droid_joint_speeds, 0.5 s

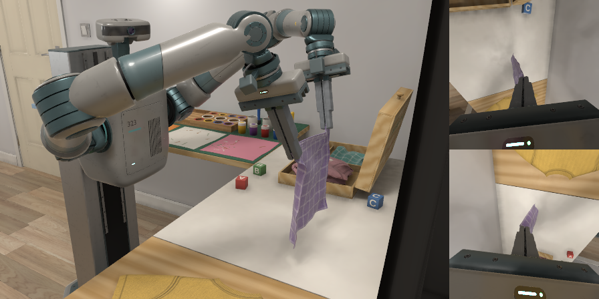R joints 118 36 -92 78 -68 86 -45, 706 -182 275, 25 31 -92, -97 4 -25, 2. L joints 132 19 -116 76 -49 67 138, 703 39 278, 26 -31 -91, 96 5 26, 2. Torso joints 466. Base. Camera 980 -897 549, -49 80 -33, 85 52 -1

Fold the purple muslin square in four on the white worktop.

[0.00, 0.00, 0.00, 0.00, 0.00, 0.00, 0.00, 1.00, 0.00, 0.00, 0.00, 0.00, 0.00, 0.00, 0.00, 1.00, 0.000, 0.000, 0.000, 0.000]
